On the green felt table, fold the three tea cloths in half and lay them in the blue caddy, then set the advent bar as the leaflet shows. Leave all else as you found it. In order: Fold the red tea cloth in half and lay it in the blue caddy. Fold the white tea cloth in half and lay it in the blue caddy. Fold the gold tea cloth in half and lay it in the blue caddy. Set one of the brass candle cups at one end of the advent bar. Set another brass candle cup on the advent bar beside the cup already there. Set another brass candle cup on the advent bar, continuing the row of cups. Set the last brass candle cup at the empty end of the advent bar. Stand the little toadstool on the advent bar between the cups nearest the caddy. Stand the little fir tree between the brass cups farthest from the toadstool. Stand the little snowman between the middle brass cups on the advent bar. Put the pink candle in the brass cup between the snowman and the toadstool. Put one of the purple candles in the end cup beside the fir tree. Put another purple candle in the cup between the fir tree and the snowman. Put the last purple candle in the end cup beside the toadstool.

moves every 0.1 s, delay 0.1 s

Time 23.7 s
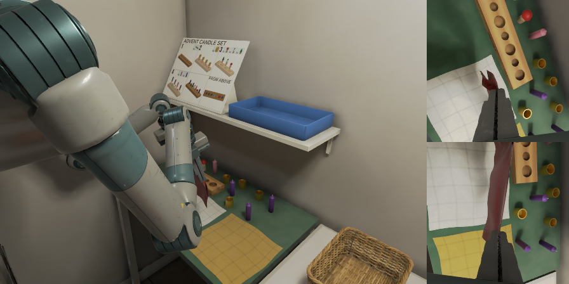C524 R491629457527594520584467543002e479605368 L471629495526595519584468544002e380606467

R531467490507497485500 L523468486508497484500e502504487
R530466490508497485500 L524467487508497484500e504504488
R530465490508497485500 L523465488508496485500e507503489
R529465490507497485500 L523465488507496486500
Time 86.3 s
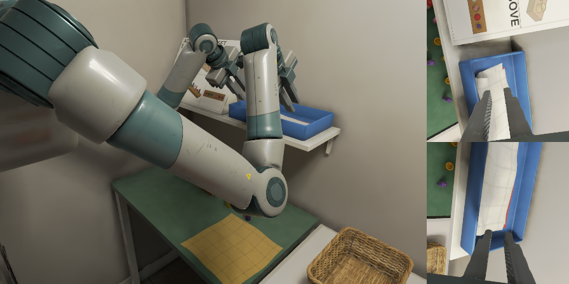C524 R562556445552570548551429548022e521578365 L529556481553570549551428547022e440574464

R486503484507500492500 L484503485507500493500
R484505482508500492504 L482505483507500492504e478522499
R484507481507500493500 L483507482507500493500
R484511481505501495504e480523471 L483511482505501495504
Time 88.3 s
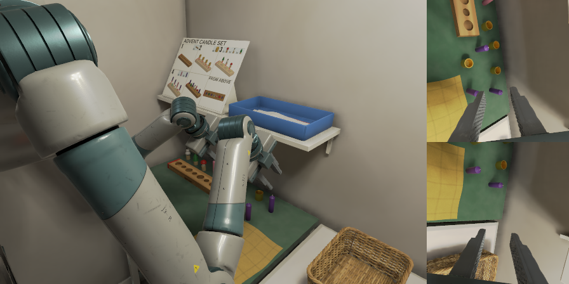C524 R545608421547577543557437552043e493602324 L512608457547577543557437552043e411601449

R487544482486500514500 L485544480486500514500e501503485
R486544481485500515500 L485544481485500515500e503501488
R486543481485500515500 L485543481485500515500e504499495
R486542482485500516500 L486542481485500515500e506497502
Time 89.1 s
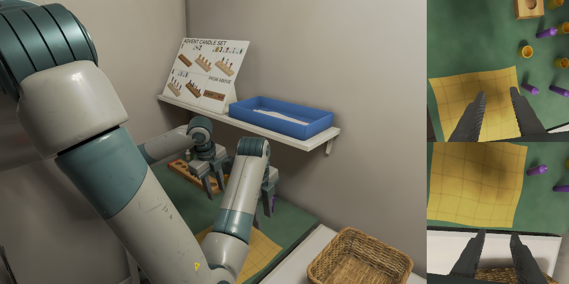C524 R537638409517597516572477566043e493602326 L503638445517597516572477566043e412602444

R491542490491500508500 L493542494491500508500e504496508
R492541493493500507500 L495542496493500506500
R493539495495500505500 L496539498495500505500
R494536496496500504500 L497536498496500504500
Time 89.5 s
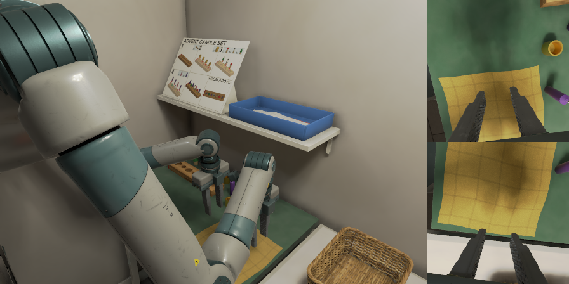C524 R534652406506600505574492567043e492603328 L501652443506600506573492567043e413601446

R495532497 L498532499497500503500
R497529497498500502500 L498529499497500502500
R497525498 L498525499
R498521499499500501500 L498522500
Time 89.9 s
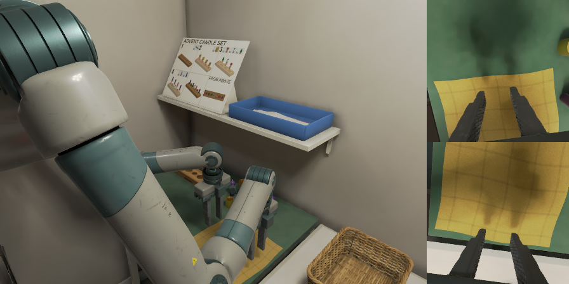C524 R533664404501600501574498567043e491604329 L500664442501600502574498568043e414601444

R498517499499500501500 L499517500499500500500
R498513499e496503505 L499514500
R499509499 L499509500
R499506500 L499506500
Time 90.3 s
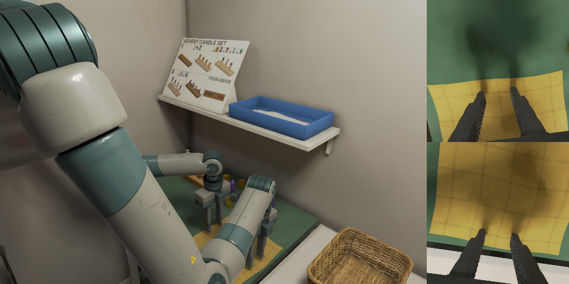C524 R533671404500600500574500568043e490604330 L500671442500600500574500568043e415601443

hold
hold
hold
hold
hold
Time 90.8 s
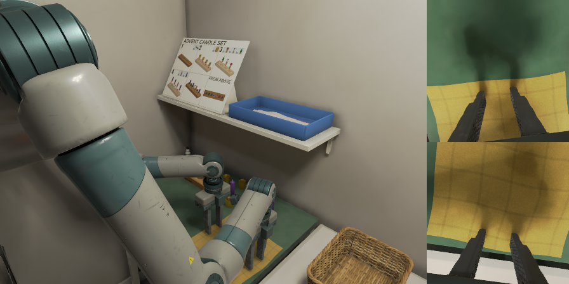C524 R533673404500600500574500567043e489605331 L500673442500600500574500568043e415601443

hold
L499499500
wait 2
L500499500
R499501500 L499500500
R499502500 L499502500
R499502500 L499503500
R499502499 L499503500
R499502499 L499502500
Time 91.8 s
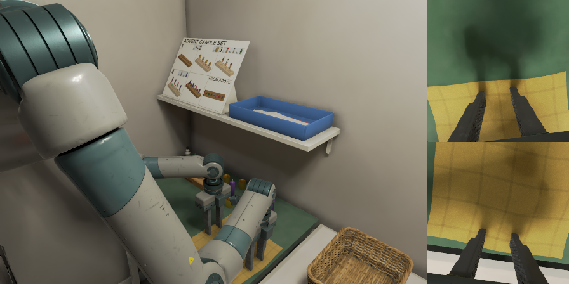C524 R533673404500600500574500568043e489605331 L500673442500600500574500568043e415601443

R499503499 L499502500
R499503500 L499503500
R499503500 L499503500
R499503501 L498503500
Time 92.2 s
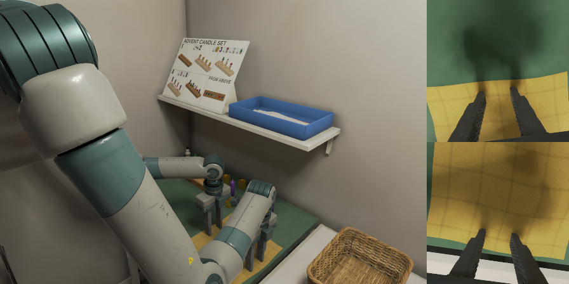C524 R533674404500600500574500567043e489605331 L501674442500600500574500568043e415601443

hold
hold
hold
hold
R499502500500500500494 L498502500500500500494
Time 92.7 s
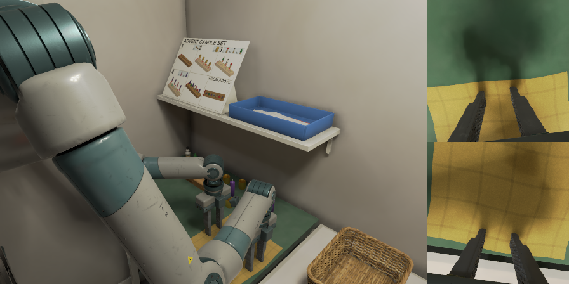C524 R533675404500600500574500567043e489605331 L501674442500600500574500568043e416600443

hold
hold
hold
R499501500500500500493 L499502500500500500493
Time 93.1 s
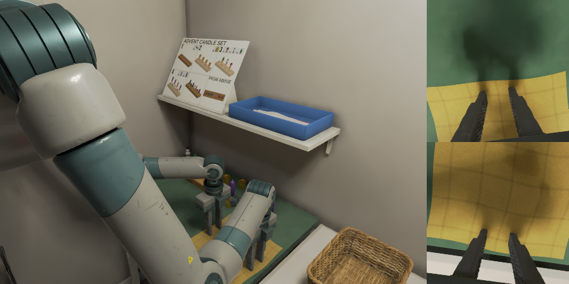C524 R533675404500600500574500567038e489605331 L501674442500600500574500568038e415600443

hold
hold
R498502500 L498501500
R498502500500500500493 L498501500499500500493
hold
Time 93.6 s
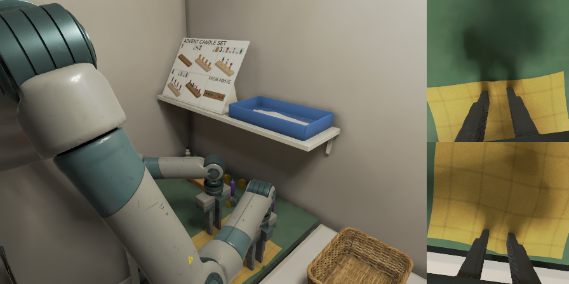C524 R533675404500600500574500567032e489605331 L501674442500600500574500568031e416600443

L498502500
hold
R499501500500500500493 L498502500500500500493
hold
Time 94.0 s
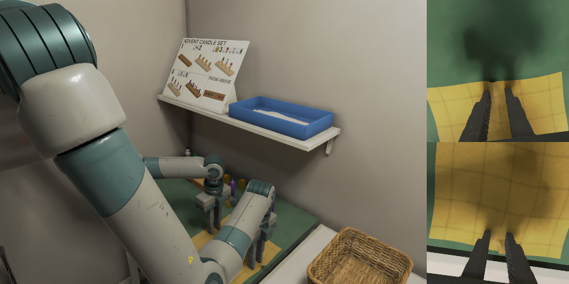C524 R533675404500600500574500567025e489605331 L501674442500600500574500568025e416600443

R499502500 L498502500
hold
R499502500501500500493 L498502500500500500494
hold
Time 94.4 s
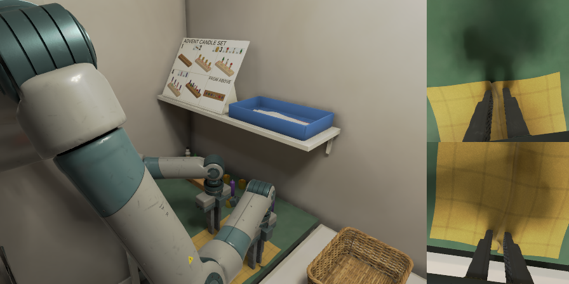C524 R533675404500600500574500567013e489605331 L501674442500600500574500568013e416600443

hold
hold
R499501500500500500495 L498502500499500500495
hold
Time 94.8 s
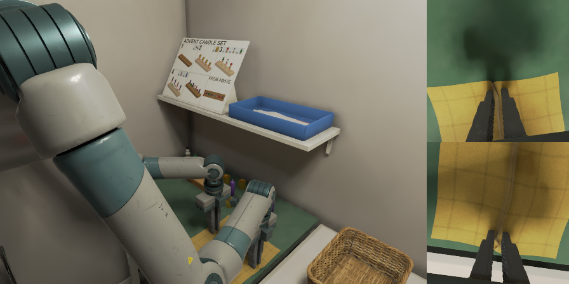C524 R533675404500600500574500567007e489605331 L501674442500600500574500568006e416600443

R499502500
hold
R499502500500500500495 L498502500500500500495
hold
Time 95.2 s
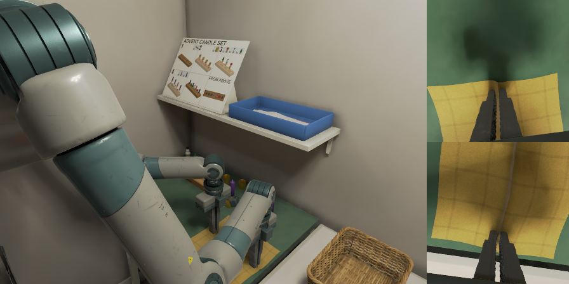C524 R533675404500600500574500567002e489605331 L501674442500600500574500568002e416600443

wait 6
R499501500
hold
hold
R499500500
R499499500 L498500501500501500500
R499496500 L498498501
R499493500500501500500 L498495501
R499489499 L498490500
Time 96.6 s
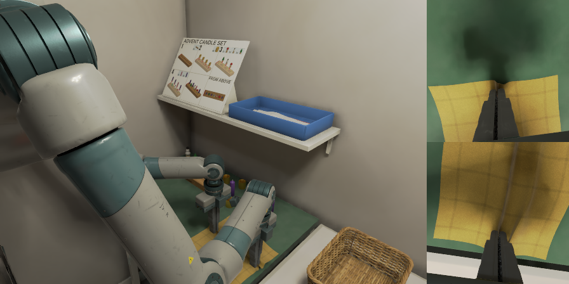C524 R533674404500600500574500568002e489605331 L501674442500600500574500567002e415601443

R499486499500501500500 L498486500500501500500
R499483499500501500500 L498483500
R499480500 L499480500
R499477500500501499500 L499478501501501500500
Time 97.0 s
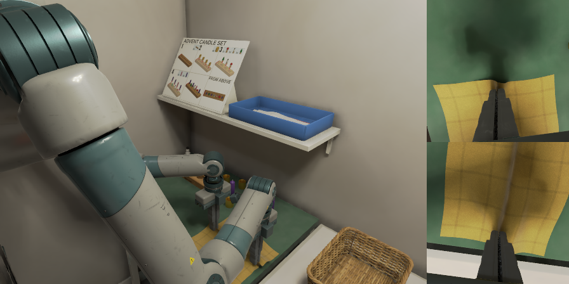C524 R533671404500600500574500567002e490605330 L500671442500600500575500567002e415601443

R499475500500501499500 L499475501501502500500
R499472500 L499472500
R500469500501501499500 L499469500501501499500
R500466500501501499500 L499466500501501499500e504496506
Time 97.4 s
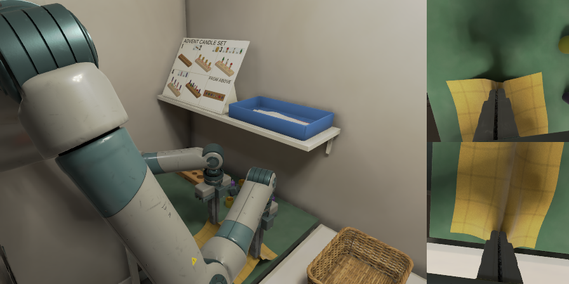C524 R533663404501600501575499566002e491604330 L501663442501600500576499565002e415601444

R500464501501501499500 L499464501502501499500e504496507
R500461502502501498500 L500461502502501498500e504496507
R501460503504500496500 L501460503504500496500e503497505
R502459505506500493500 L502459505506499493500e500499505
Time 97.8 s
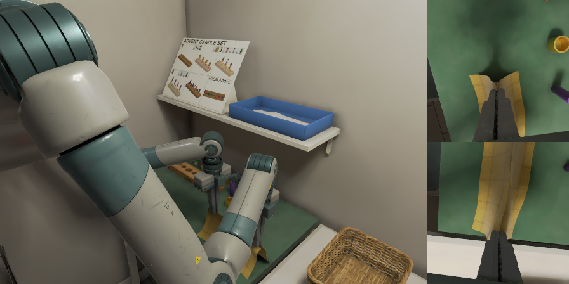C524 R533651404502600502576497565002e493602329 L501652442502600502576497565002e415600445

R504458508509499490500 L503458507509499490500
R506458511511499487500e499500493 L504459509511499488500
R508459512512499486500e498500492 L505459511513499487500
R508460513512499486500e498500493 L505461512513499487500
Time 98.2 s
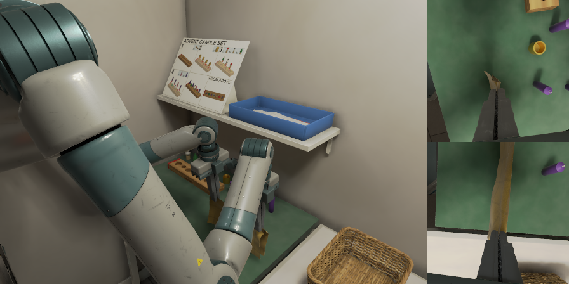C524 R535638407512599511574484565002e494602327 L502638444513599511575483564002e414600447

R508462513512499487500 L506462513512499487500
R508463514512499487500 L507464513512499487500
R508465514512499487500 L507465514512499487500
R508465515512499487500 L507466514512499487500e498498513
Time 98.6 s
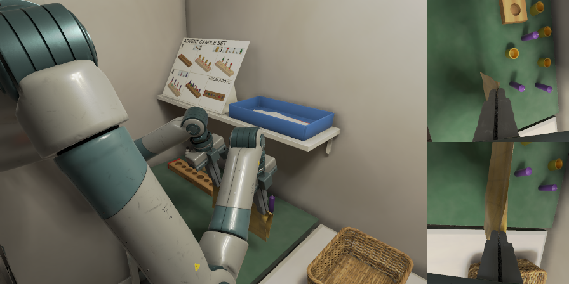C524 R538625411527593524570464562002e494602324 L505625448527593524570464562002e412601450

R509466516512500487500 L508466515512499488500
R509466516512500487500 L508466515512499488500
R509465516512500488500e496502498 L508465515512500488500
R508465515512499488500 L507465515511500488500
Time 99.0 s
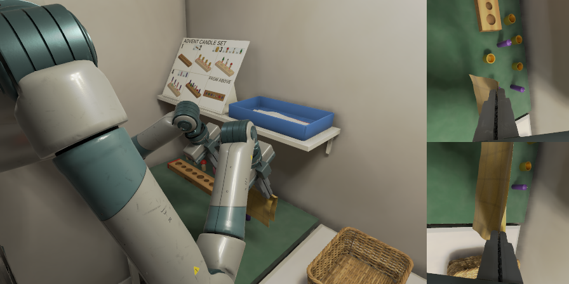C524 R541614416540584536563446556002e493602323 L508614453540584536563446556002e412600454

R507464515511500489500 L507465514511500489500e501495514
R506463514510500489500 L506463514510499489500e503494514
R506461513509500490500 L506462514509499490500e505492515
R506460513509500490500 L505460513509500490500e506492514
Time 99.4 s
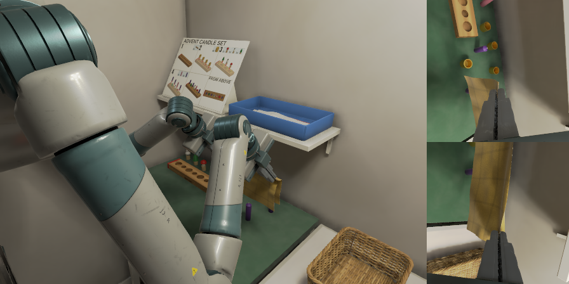C524 R544603421550573546554432549002e493602323 L511603458550573546554432549002e412599458

R505458513509500490500 L505459513509500491500e507492511
R504457512509500491500 L504457512509500491500e506497501
R503456512509500491500 L504456512509500491500e506497497
R503455511508500491500 L503455511508500491500e507496500
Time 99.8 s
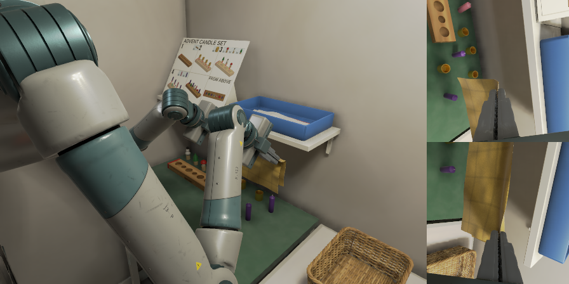C524 R547589425558562553546422542002e495601326 L513590462558562553546422542002e414596461

R503455511508500491500 L503455511508500491500e510491507
R503454511507500492500 L503455511507500492500e513488511
R503454511507500493500 L503455512507500493500e515486512
R503454510506500494500 L503455511506500494500e517484511
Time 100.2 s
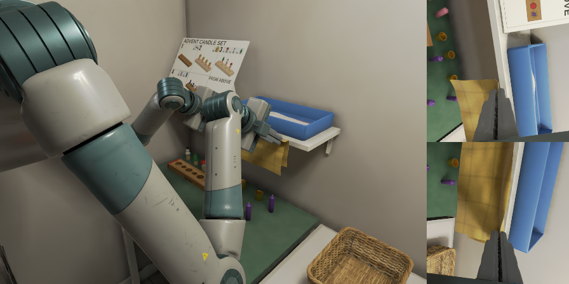C524 R548575429563552558538414535002e498600331 L515575465563552557538414535002e417594462

R503455510504500495500 L503455510e519482511
R503456509503500497500 L503456509503500497500e522480509
R503457509 L502457509e524478508
R503459508 L502459509e523478508
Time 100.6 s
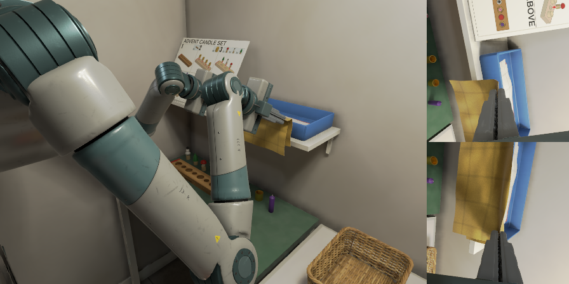C524 R550560432566545561533411530002e505596339 L516561469566545560534411530002e423589465

R503460508 L502460508e523477507
R502463507 L502463507e522477506
R502465506 L502466506e521478505
R501468505 L502469506e518480505
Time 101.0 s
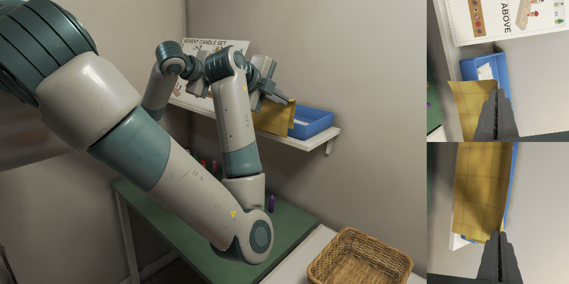C524 R551547435566544561533410530002e513589350 L518548472567544560533410530002e431581467

R501471505 L502471505e516481504
R501474504 L501474505e514483504
R501477504 L500477504e512485503
R501480503 L500480503
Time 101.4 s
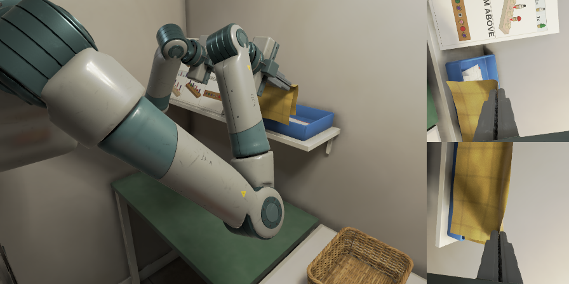C524 R552538437566544561533410530002e519582358 L519538473566544560533410530002e437575469

R500483503 L500483502
R500486502 L500486502e508493497
R499488502 L499489502e506497494
R499491501 L499491502e504499494
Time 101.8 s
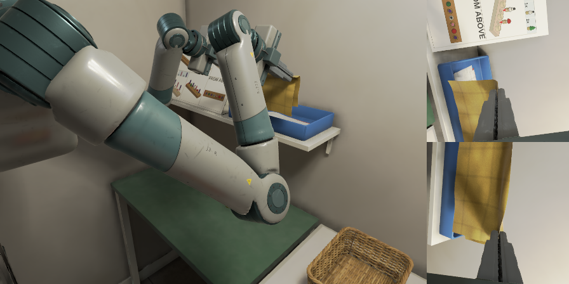C524 R553532438566544561533410530002e522578362 L520532474566544560533410530002e440571469

L498493501
R498496500
R498497500
hold
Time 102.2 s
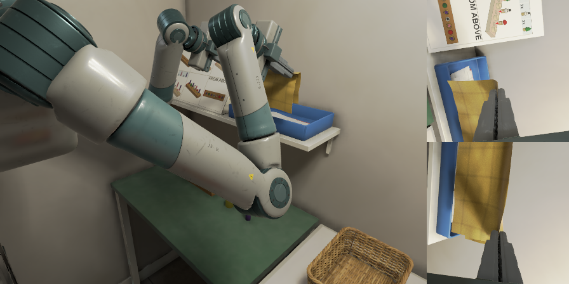C524 R554530438566544561533410530002e523576364 L520530475566544560533410529002e441570467

hold
hold
hold
L498499500
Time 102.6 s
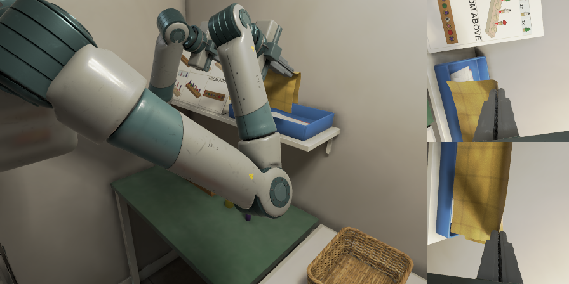C524 R553530438566544561533410530002e523576364 L520530475567544560533410529002e441570467

hold
hold
R499499501 L499499501
R500498502 L500498502
R503498504 L502498504500499500500
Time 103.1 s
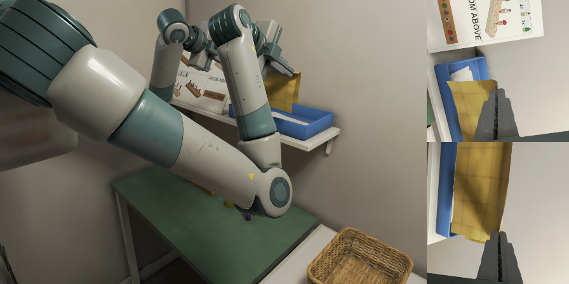C524 R554530438566544561533410530002e523576364 L520530475566544560533410530002e441570467

R505497506499500500500 L505497506
R508497509 L508497509499499501500
R511497512498501501500 L510497512498500501500
R513497515498501502500 L513497514498500502500
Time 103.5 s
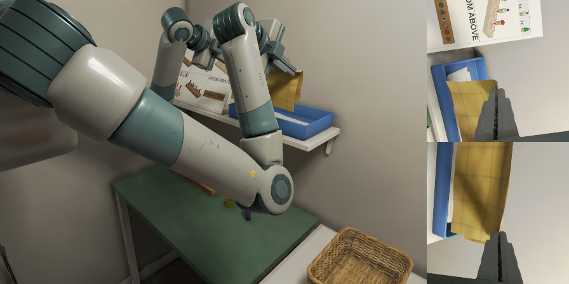C524 R556529440566545561533411530002e524575365 L523530477566545561533411530002e442569467

R515497517497500502500 L515498517498500502500
R517498518497500502500e503490512 L517498518498500502500e506488506
R518498519497500503500 L518498519497500503500
R519499519497500503500 L518498519497500503500
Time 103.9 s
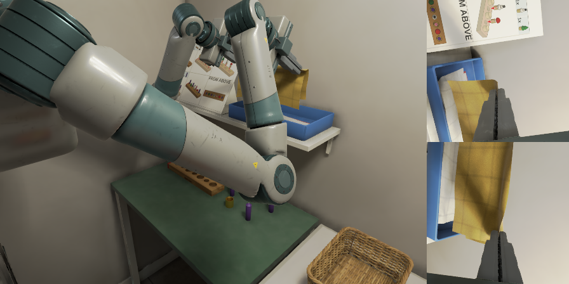C524 R562529446565549559536413533002e526571368 L529529482564549559536413533002e444566468

R519499519497500503500 L518499519496500503500
R519500519497500503500 L518500520496500503500
R519501520496500504500 L519502520496500504500
R520503521496500504500 L520503521496500504500e507483506
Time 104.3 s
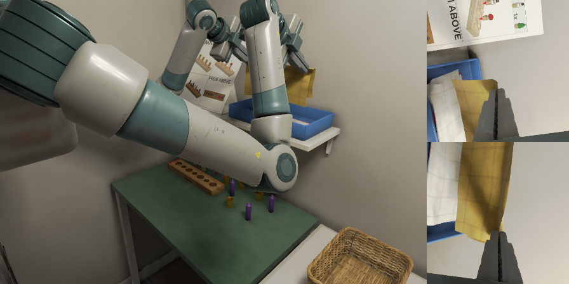C524 R569530452562554557540416536002e527567372 L536530489562554557540416537002e447562469

R520505522495500505500 L520504522496500504500e507482507
R520506521495500505500 L519506522495500504500e507482507
R519507520495500505500 L518507521495500505500
R517507517496500504500 L516508518495500504500
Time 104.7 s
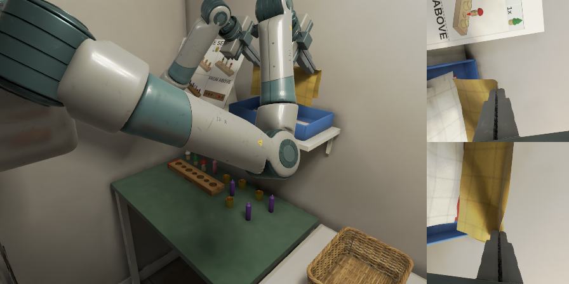C524 R577532459559561554545421541002e529562377 L543532496558560554544420541002e449556471

R514507515496500504500 L514508515496500504500
R511508512497500503500 L511509512497500503500
R508509510497500503500 L508509510497500503500
R507511508497500502500 L506511509497500503500
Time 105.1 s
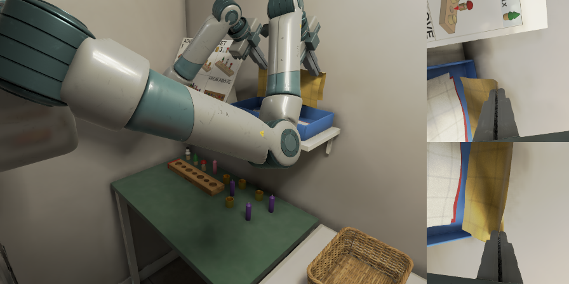C524 R582535464555566551548425545002e530558380 L549535501555566552548424545002e452551471

R506512507498501502500 L506512508497500503500
R505514506498501502500 L505514506
R504514505498500502500 L503514505498500502500
R502514503498500502500 L501514503498500502500
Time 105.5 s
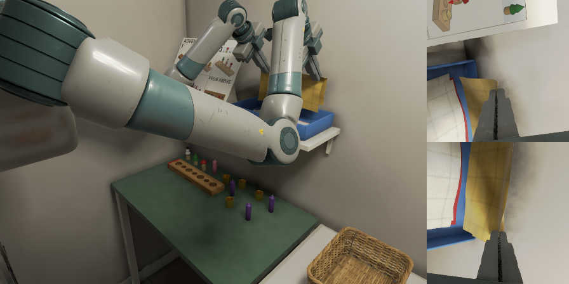C524 R585539466554569549551427546002e530557381 L551539503553569549551427547002e453550471

R500513501498500502500e496503504 L499513502498500502500
R498512500498500502500 L498513500498500502500
R497512499 L497513500
R497511498498500501500 L496512499498500502500
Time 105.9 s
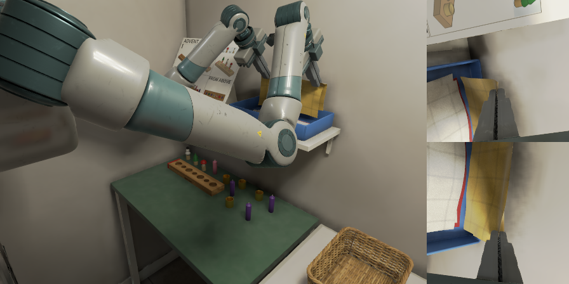C524 R586544467552571548553430548002e529558382 L552544504551571548552430548002e452551470

R496511498498500501500 L496511498
R496510497498500502500 L495510497498500502500
R495511496498500502500 L494510496498500502500e498503501
R494510495498500502500 L493510496498500502500e498503502
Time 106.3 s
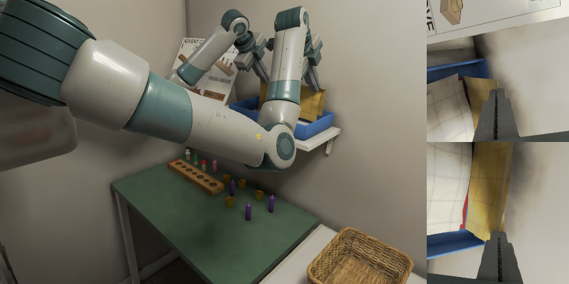C524 R585548466550573546554432549002e528560381 L551548503550573546554432550002e452553470

R492509494498500502500 L492509495498500502500
R491508493497501502500 L491509494498500502500
R490508492497501502500 L490508493498500502500
R490509492497500502500 L489509492498500502500
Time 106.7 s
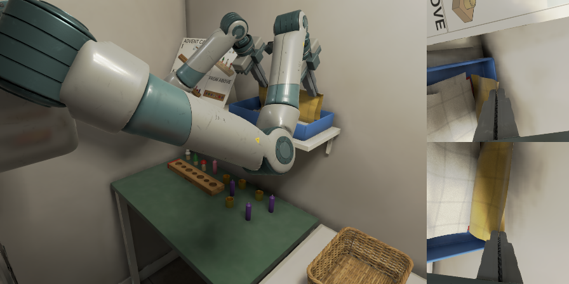C524 R583552465549575544555434551002e528562380 L549552501548575545555434551002e451555470

R490509491498500502500 L489508491498500502500
R490508491498500502500 L489508491498500503500
R489507490498500502500 L489508491498500503500
R489508491497500503500 L489508491498499503500
